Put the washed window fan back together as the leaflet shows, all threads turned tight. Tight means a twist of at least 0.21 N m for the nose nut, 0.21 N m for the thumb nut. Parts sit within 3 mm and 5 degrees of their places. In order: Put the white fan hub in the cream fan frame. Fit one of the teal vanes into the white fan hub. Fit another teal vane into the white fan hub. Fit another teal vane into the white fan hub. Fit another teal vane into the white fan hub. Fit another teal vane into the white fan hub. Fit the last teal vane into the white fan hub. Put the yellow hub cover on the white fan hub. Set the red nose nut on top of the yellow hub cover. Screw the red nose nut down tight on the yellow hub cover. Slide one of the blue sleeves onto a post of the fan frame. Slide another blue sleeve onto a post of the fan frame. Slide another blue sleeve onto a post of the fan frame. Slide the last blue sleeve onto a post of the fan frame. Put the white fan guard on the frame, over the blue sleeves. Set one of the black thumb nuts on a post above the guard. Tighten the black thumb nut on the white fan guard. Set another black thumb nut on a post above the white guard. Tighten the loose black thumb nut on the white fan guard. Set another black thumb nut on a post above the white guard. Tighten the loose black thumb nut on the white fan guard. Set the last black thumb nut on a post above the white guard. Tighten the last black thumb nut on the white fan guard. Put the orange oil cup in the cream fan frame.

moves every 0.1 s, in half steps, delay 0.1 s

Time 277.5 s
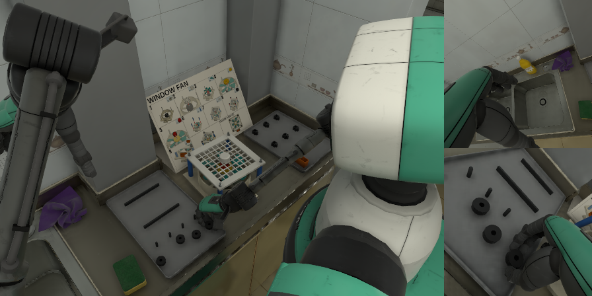C543 R492731406499600500415499553024t515526624i524564626m506567625r490540566l479539560e581643428 L443583334500600501587500451096t515512623i521394624m504394625r487393622l472396602e455591259

Rm500496500
Rm500496500
Rt500502500i500498500m500501500
Rt500507499i499496499m500500499r500500499l500500499
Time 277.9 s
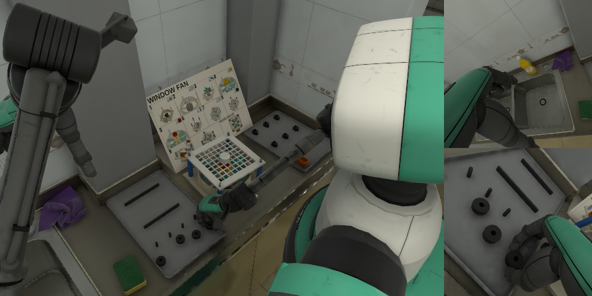C543 R492731406499600500415499553023t515524624i524563626m506562625r490540566l479539560e581643428 L443583334500600501587500451096t515512623i521394624m504394625r487393622l472396602e455591259

Rt500509498i499495499m500499499r500500497l500500497
Rm500497499
Rt501508498i499495498m500496499r500500497l501500497
Rr500500497l501500497
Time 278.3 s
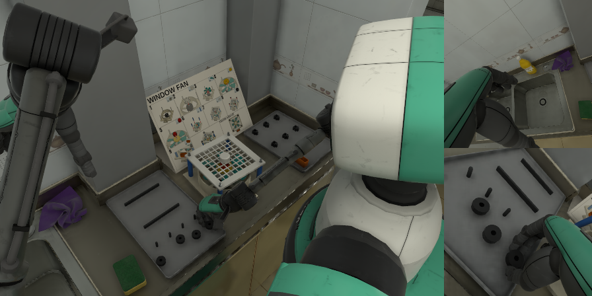C543 R492731406499600500415499553021t515527624i524563626m506563625r490540564l479539557e581643428 L443583334500600501587500451096t515512623i521394624m504394625r487393622l472396602e455591259

Rr500500497
Rr500500497l500500498
R500496500t501509498r500500497l500500498
R500484500
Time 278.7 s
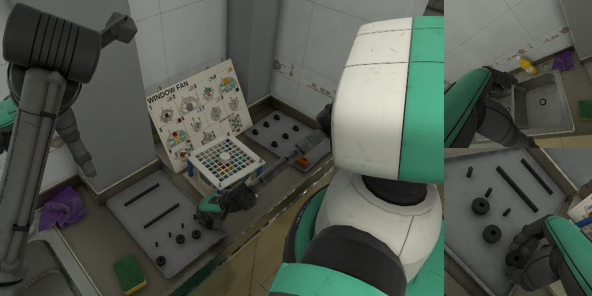C543 R492731406499600500415499553021t515527624i524562625m506563625r491540560l479539554e581643428 L443583334500600501587500451096t515512623i521394624m504394625r487393622l472396602e455591259

R501466502500498500500r500501497l500501498
R497448509500484500500e510462526
R494434523500468500500e514444533
R489434534500460500500r499501499l500501499e517438535
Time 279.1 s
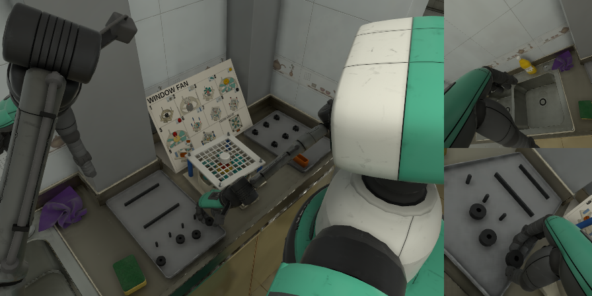C543 R491723408499600500411499546020t515527624i524563625m506563625r491541557l479540552e583636433 L443583334500600501587500451096t515512623i521394624m504394625r487393622l472396602e455591259

R484440544500460500500t501510498i499494499
R481444556500460500500m500496498r499501499l500501499
R478442565500460500500t501511497m500495498r500502499
R476446568500460500500
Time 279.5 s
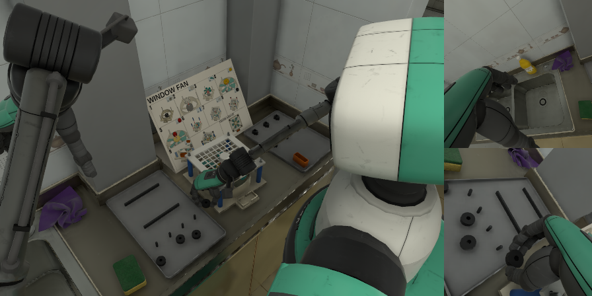C543 R488710418500600500402500518020t515527624i524562626m506563625r490542556l478541551e585624438 L443583334500600501587500451096t515512623i521394624m504394625r487393622l472396602e455591259

R476452568500460500500
R476460568500460500500
R476466572500460500500
R474474575501460502500
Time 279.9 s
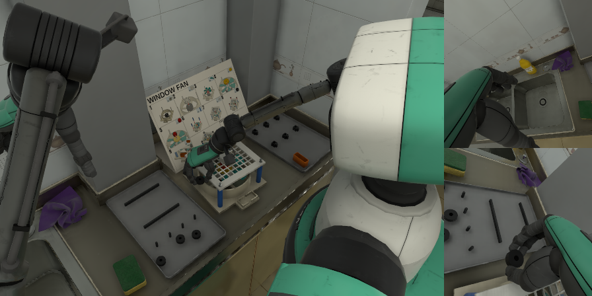C543 R484702431500600500400500493020t515527624i524563626m506563625r490543556l478542551e583618440 L443582334500600501587500451096t515512623i521394624m504394625r487393622l472396602e455591259

R472480575501460502500
R470480580500460500500
R467480585502458499500
R472484580502458501500
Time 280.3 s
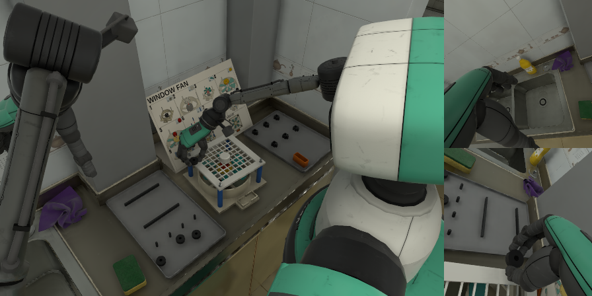C543 R477696450500600500408500461020t515527624i524563626m506563625r490543556l478542551e571620439 L444582334500600501587500451096t515512623i521394624m504394625r487393622l472396602e455591259

R478490565501462502500
R488508537500476500500
R496522514
R503520503t501509498m500496499
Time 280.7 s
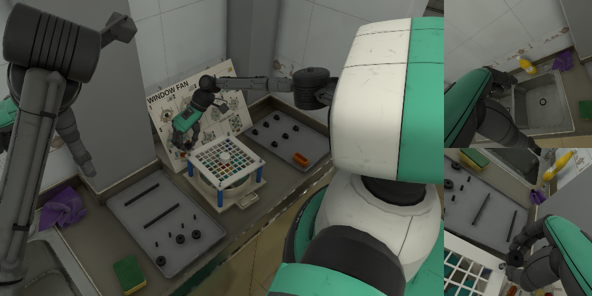C543 R473695460499600499419499442020t515527624i524563626m506563625r490543556l478542551e558623435 L443583334500600501587500451096t515512623i521394624m504394625r487393622l472396602e455591259

Rt501507499i500495498m500497499
hold
hold
Ri499496499
